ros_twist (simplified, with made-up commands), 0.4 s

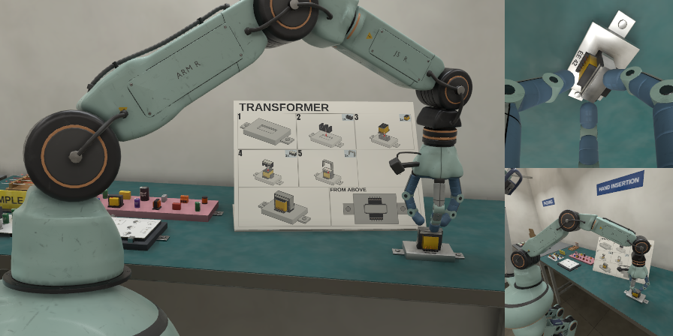R 286 -561 74, 0 -1 -100, 100 -7 1, 31, tips 0 -23 146, 20 12 146, -20 12 146. Base. Camera -743 -314 412, 97 9 -23, 10 -100 1

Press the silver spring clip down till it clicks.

twist: {linear: {x: 0.003, y: -0.001, z: 0.000}, angular: {x: 0.03, y: 0.01, z: 0.02}}
gripper: {position: 0.022}
thumb: {thumb_x: 0.000, thumb_y: 0.000, thumb_z: 0.001}
index: {index_x: -0.003, index_y: -0.002, index_z: 0.002}
middle: {middle_x: 0.003, middle_y: -0.002, middle_z: 0.002}
cmd_vel: {linear: {x: 0.000, y: 0.000}, angular: {z: 0.000}}
